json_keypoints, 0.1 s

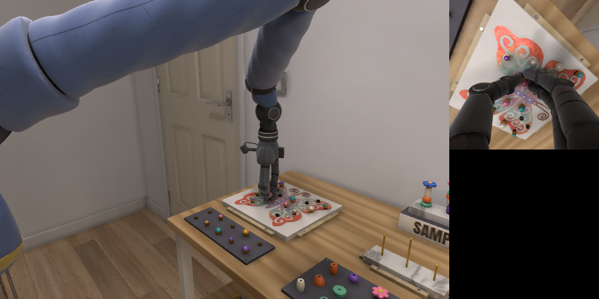R 744 -480 44, 0 1 -100, 99 14 0, 7, tips 0 -16 176, 15 8 177, -15 18 178. Camera -161 -796 512, 84 43 -32, 44 -89 -4
{"arm": {"points": [744.1, -480.8, 164.4, 731.3, -481.6, 44.4, 757.6, -477.8, 44.5], "thumb": [0.0, -16.0, 176.1], "index": [15.2, 8.1, 176.9], "middle": [-15.2, 18.1, 178.4]}}

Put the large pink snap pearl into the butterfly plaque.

{"arm": {"points": [743.4, -481.0, 162.1, 733.8, -481.3, 42.1, 753.6, -478.5, 42.2], "thumb": [0.0, -12.6, 174.8], "index": [15.2, 8.6, 177.1], "middle": [-15.2, 13.1, 176.6]}}
